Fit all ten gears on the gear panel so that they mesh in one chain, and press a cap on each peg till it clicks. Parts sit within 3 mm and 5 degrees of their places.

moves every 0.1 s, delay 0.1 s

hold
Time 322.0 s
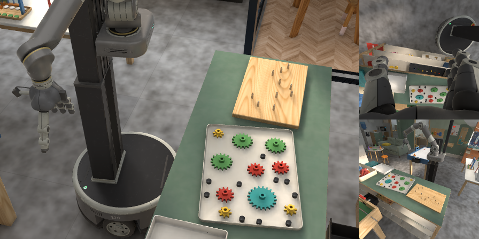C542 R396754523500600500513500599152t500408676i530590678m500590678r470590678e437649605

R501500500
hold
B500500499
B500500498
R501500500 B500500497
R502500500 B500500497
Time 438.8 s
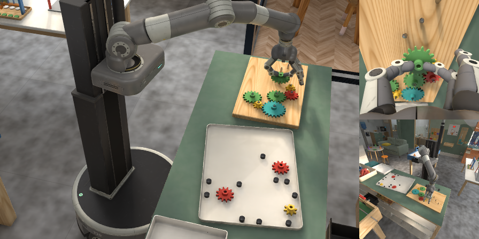C542 R619820676504600499598496478018t500477657i530595677m500519659r470595676e537712631

R500505500
R500505500
R500504500
R499504500
R499505500
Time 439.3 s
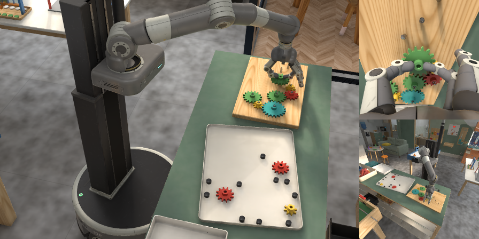C542 R619823676504600499598496479018t500477657i530595677m500519659r470595676e538713632

R500505500
R500505500
R500504500
R500504500
R500505500
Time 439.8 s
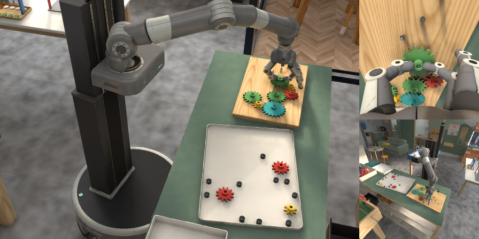C542 R619826676504600499598496479018t500477657i530595677m500519659r470595676e538715632

R499505500
R499505499
R500505500
R500503500
hold
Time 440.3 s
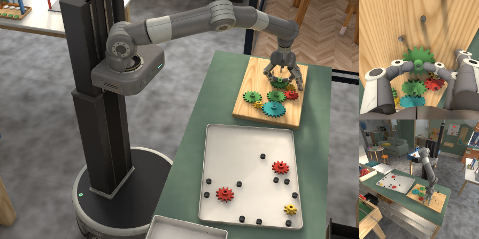C542 R619828676505600499598495478018t500477657i530595677m500519659r470595676e538716632

hold
R500500500t500502500m500496499
R500499500t500500501m500499500
Rt500498500m500501500
Rt500497499m500503499
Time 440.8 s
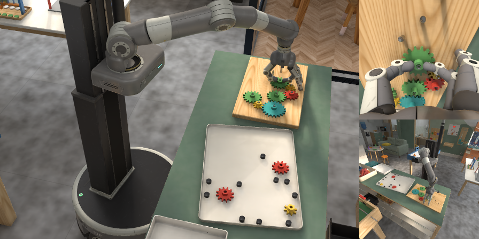C542 R619828676505600499598495478020t500476658i530595677m500520660r470595676e538716632

Rt500497499m500503499
hold
R499498500
R499493499
R500486499i500504498m500501500r500504498
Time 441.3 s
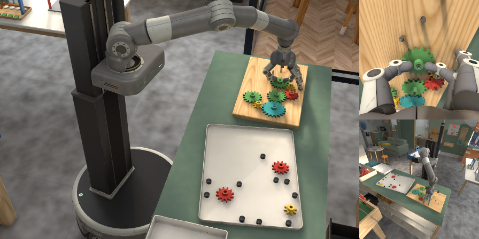C542 R618827676504600499598496479025t500474657i530595677m500522659r470595676e538715632

R499476497t500500501i500516491r500516491e496487493
R496469491500501501500i500517490m500502501r500517491
R489472476500502501500t500500501i500516490r500516490
R482479462500502500500i500516489r500515489
R478487452500502500500i500513490r500512491
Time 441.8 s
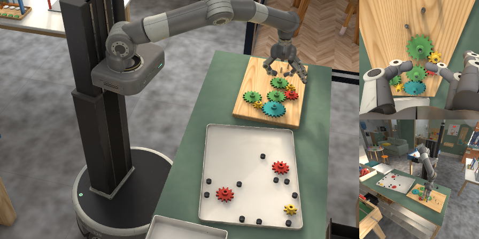C542 R614814666504600499597496476027t500474658i530615665m500524660r470614665e533702623

R476492450501503501500r500510492
R476497450501503501500i500505496e482480463
R477499450500503501500e481483465
R477500449e481484469
R476499450500502501500e480485471
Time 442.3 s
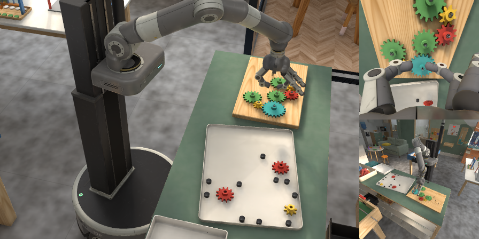C542 R601811638504600499596496472028t500473658i530625657m500524660r470624658e522690604

R476500450500503501500e479486473
R476500450500503501500e478487474
R477500450500503501500e478489475
R477500450500503500500e477490476
R476500450499503500500e477491477
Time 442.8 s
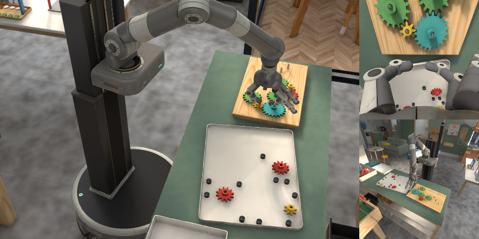C542 R588811611504600499594496467028t500473658i530625657m500524660r470624657e509682589

R476500450499503501500
R477500450500503501500
R477500450
R476500450500502500500
R477499449500503500500
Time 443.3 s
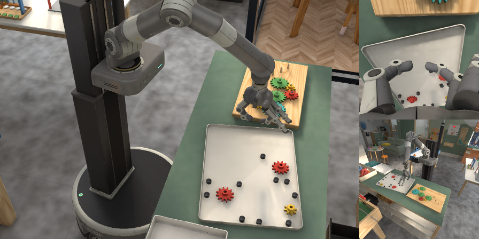C542 R574811583504600499593496463028t500473658i530625657m500524660r470624657e496679578

R476500450500503501500e477500480
R476501450500503501500e477501480
R476500450500503500500e478501483
R477499450499503500500e479502484
R477500450499503500500
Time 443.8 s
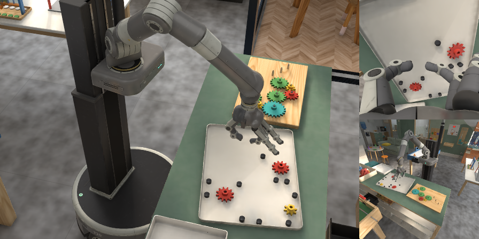C542 R561811556504600499590496458028t500473658i530625657m500524660r470624657e483679568

R477501450500503500500
R476501449
R476503450500502500500
R477507452500503501500
R479510454499503501500e487515483
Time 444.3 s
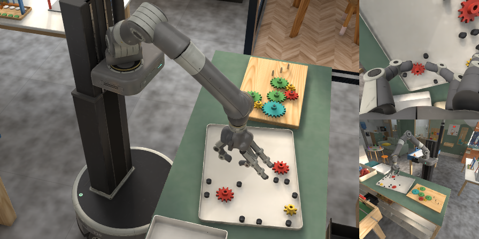C542 R548813528503600499588497453028t500473658i530625657m500524660r470624657e474683559

R482516461499502500500e490517483
R486519471500502500500e495517486
R492519482
R496518491
R498512497
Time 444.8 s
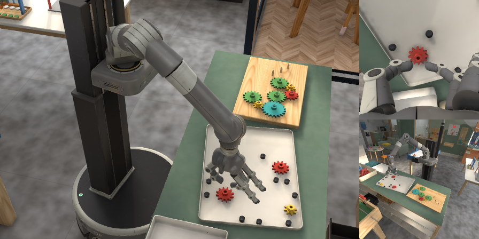C542 R541823514503600499587497451028t500473658i530625657m500524660r470624657e471692552

R500505500
hold
hold
hold
R500505500
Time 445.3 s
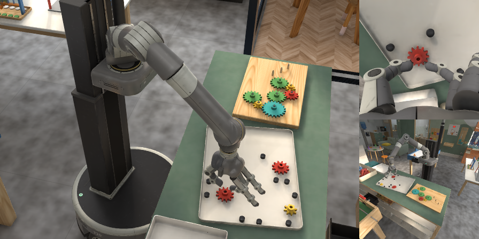C542 R541824514503600499587497451028t500473658i530625657m500524660r470624657e472693552

R500511500
R500515500
R500515500
R500512500499500499500
R500509501
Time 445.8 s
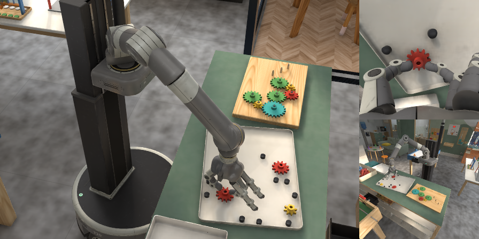C542 R541831514503600498587496451028t500473658i530625657m500524660r470624657e473696550

hold
R500501500
hold
R500500500
Rt500504500m500496500
Rt500505500m500495500
R500501500m500495500
